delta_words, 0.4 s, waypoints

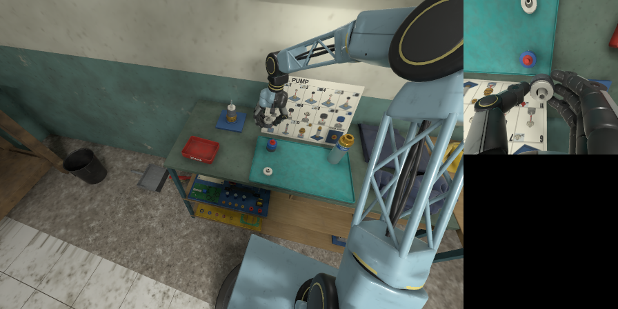R 172 633 661, 0 100 1, -97 0 23, 45, tips 0 -33 176, 30 27 177, 0 36 179, -30 27 177. Camera 791, 0 81 59, 100 0 0

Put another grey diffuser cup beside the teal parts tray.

R right 100 down 30 near 50 tipnear 1 close 15t500507498i500500500m500492498r500499500
